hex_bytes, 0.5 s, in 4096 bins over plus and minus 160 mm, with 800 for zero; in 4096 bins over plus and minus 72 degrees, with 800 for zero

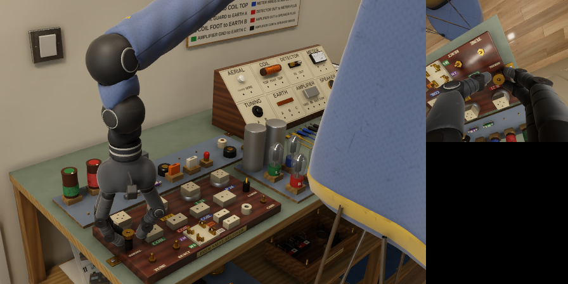R -145 601 790, 0 100 1, -97 1 -22, 23, tips 0 -23 177, 15 22 178, -15 23 178. Base. Camera 670, 2 44 90, 100 -4 0

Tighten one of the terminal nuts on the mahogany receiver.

7D5816806807803215D84800800800800800800800800800800800800
